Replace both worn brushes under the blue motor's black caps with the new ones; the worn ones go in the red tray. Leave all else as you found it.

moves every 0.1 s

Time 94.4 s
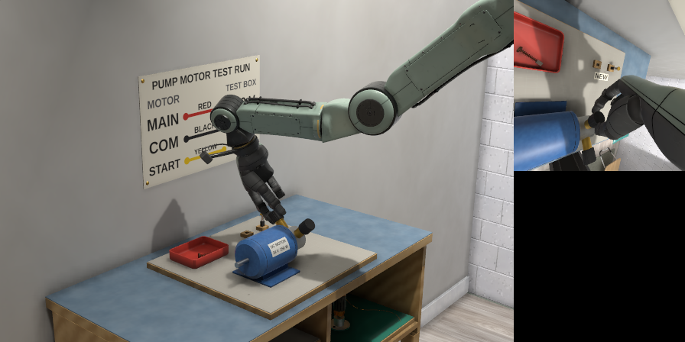C517 R511654660553571454501554584006t508539649i531574649m508554583r487549575e562583628

Rt515513496i494488495
Rt514515495i494487495
Rt513517495i496486495
hold
Rt502499499i498503500
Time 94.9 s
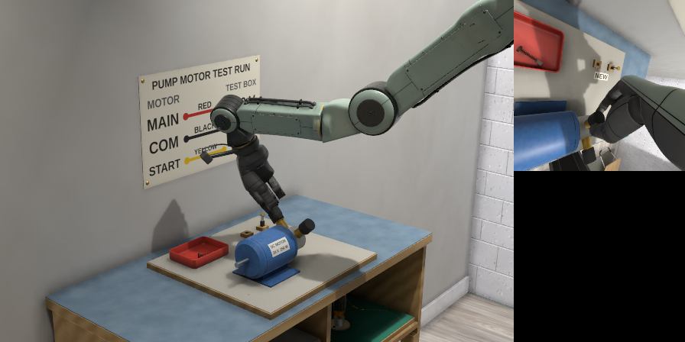C517 R511653660553571454501554584011t518535649i521577649m508554583r487549575e562583628

Rt501496499i500506500
Rt499497499i502505500
Rt493499500i507502500
Rt486504500i512496500
Rt484508500i515492500
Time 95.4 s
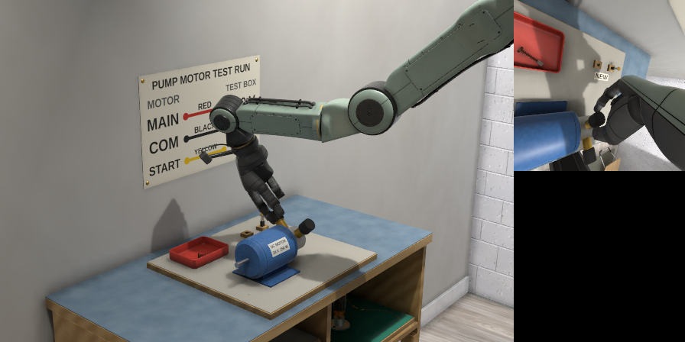C517 R511654660553571454501554584014t508534649i531579649m508554583r487549575e562583628

Rt489510500i511491500
Rt499511500i503491499
Rt508513499i495487497
Rt513515498i492485495
Rt514509500i493489497
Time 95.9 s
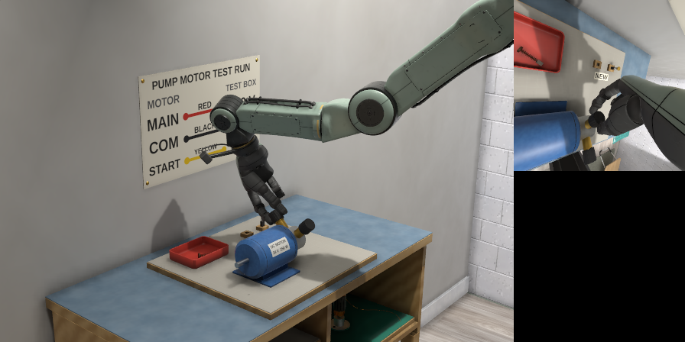C517 R511654660553571454501554584000t503544649i536570649m508554583r487549575e562583628

Rt514509499
Rt514509499i493490496
Rt514510498i493489495
Rt515512496i493489494
Rt515513495i493488494
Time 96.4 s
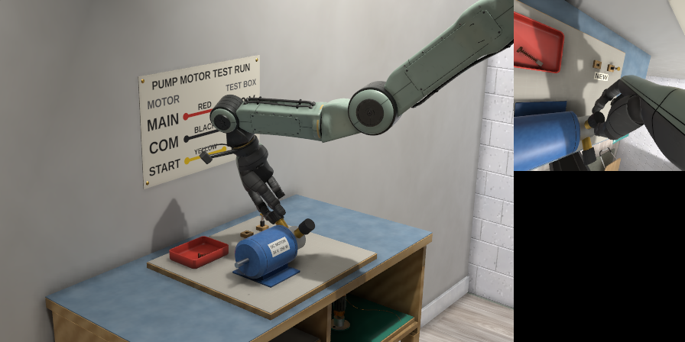C517 R511654660553571454501554584007t509538649i529574649m508554583r487549575e562583628

Rt515515495i494487495
Rt513516495i495486495
Rt511518495
Rt503500500i497502500
Rt501497499i499505500
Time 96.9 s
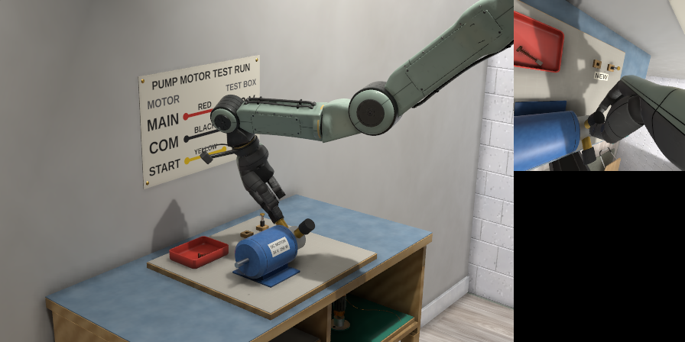C517 R511654660553571454501554584013t518534649i521578649m508554583r487549575e562583628

Rt500496499i500505500
Rt496498500i505503500
Rt489502500i511499500
Rt484507500i515494500
Rt486510500i513491500
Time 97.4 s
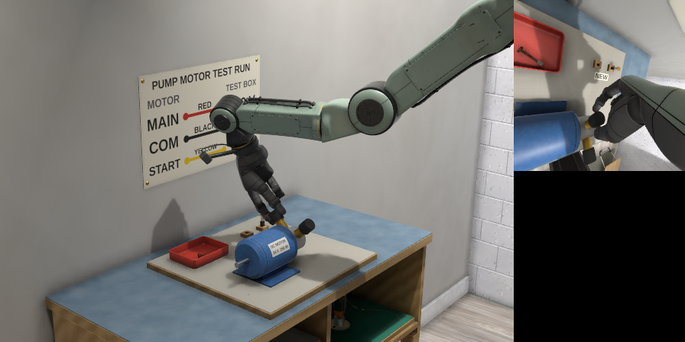C517 R511654660553571454501554584011t504535649i535578649m508554583r487549575e562583628

Rt495510500i506491500
Rt505512500i497489498
Rt512515499i493486496
Rt515510499i494489496
Ri494489496
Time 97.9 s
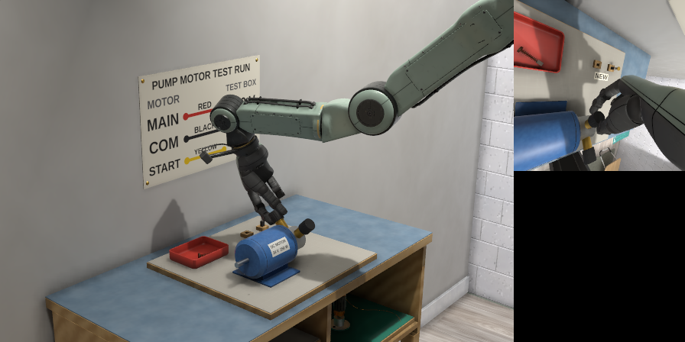C517 R511653660553571454501554584000t505543649i536571649m508554583r487549575e562583628

R500501500t514509499
Rt513510497i493489495
Rt514512497i493489495
Rt515513496i493489495
Rt515514495i494488495
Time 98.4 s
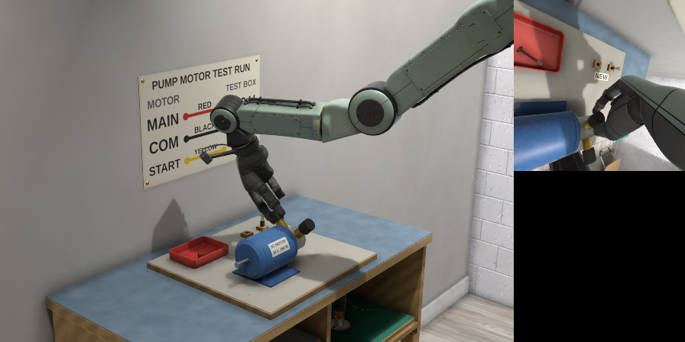C517 R511654660553571454501554584007t509538649i530574649m508554583r487549575e562583628

Rt514516495i494487495
Rt513517495
Rt505500500i496502500
Rt502498499i498504500
Rt501496499i499506500
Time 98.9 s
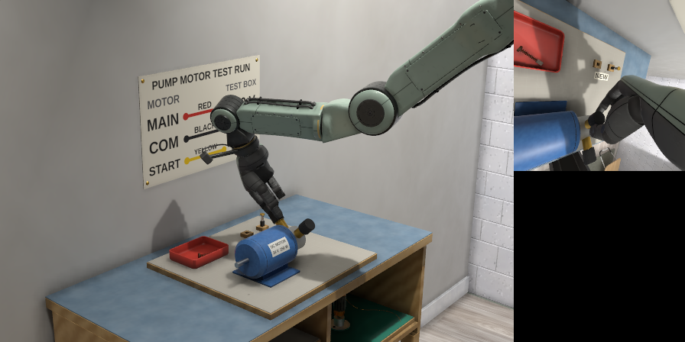C517 R511654660553571454501554584015t517533649i521579649m508554583r487549575e562583628

Rt499498500i502504500
Rt492500500i508501500
Rt486505500i514495500
Rt485509500i515491500
Rt490510500i509491500
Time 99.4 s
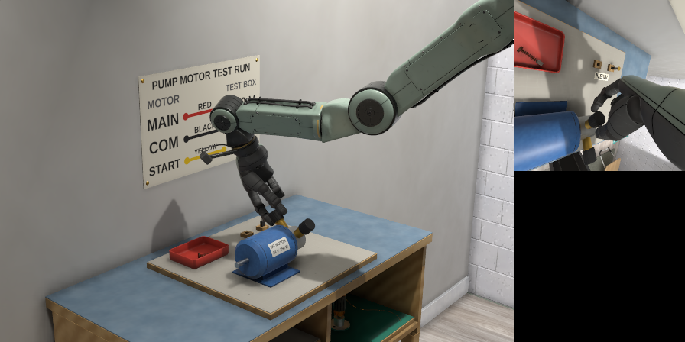C517 R511654660553571454501554584009t502537649i537575650m508554583r487549575e562583628

Rt501511499i501490498
Rt510514499i494487497
Rt513515498i492486495
Rt514509500i493490497
Rt514509499i494490496
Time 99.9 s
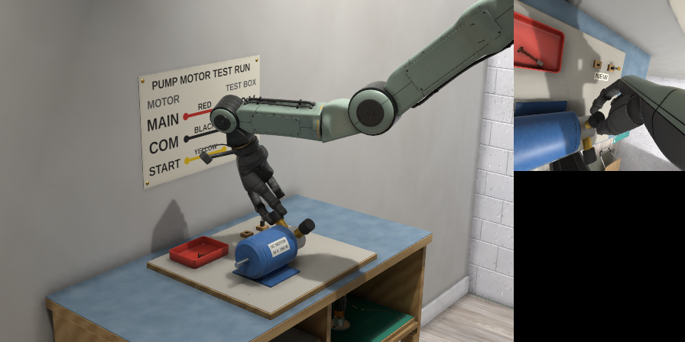C517 R511654660553571454501554584001t504542649i534571650m508554583r487549575e562583628

Rt514509498i494490495
Rt515511497i494489495
Rt514513496i493489495
Rt514514495i494488495
Rt513516495i494487495
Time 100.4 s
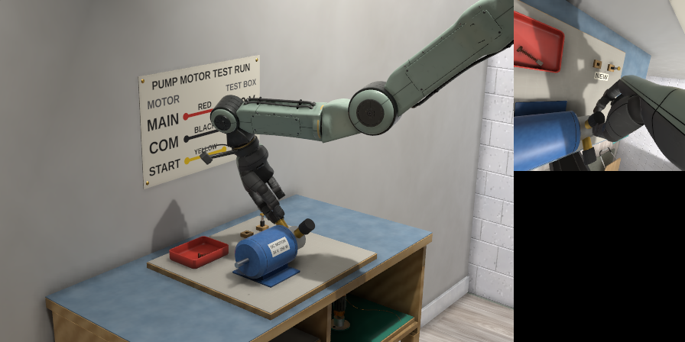C517 R511654660553571454501554584010t513536649i526576649m508554583r487549575e562583628

Rt512517495i496486495
hold
Rt502500499i498502500
Rt501497499i499505500
Rt500497499i501505500
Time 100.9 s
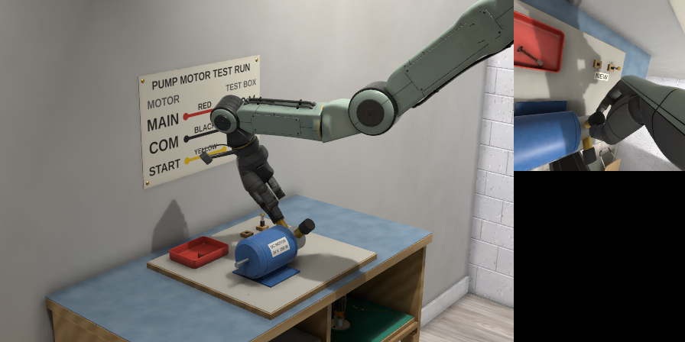C517 R511654660553571454501554584015t518532649i521580649m508554583r487549575e562583628

Rt495499500i506503500
Rt488503500i512498500
Rt484507500i515493500
Rt487509500i512491500
Rt496510500i504491499
